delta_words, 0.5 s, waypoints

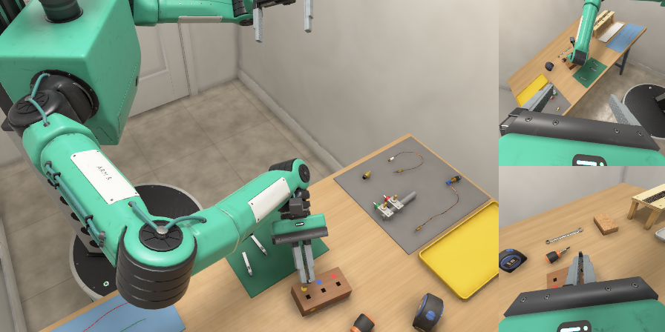R 113 732 325, 16 52 -84, -98 -1 -19, 7. L 72 442 776, 2 65 -76, -87 38 31, 110. Camera 842, -1 76 65, 100 1 0

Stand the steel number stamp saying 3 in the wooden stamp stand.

R right 2 down 13 near 4 tipnear 13 ccw 11 tipright 3 close 7 L right 0 tipaway 0
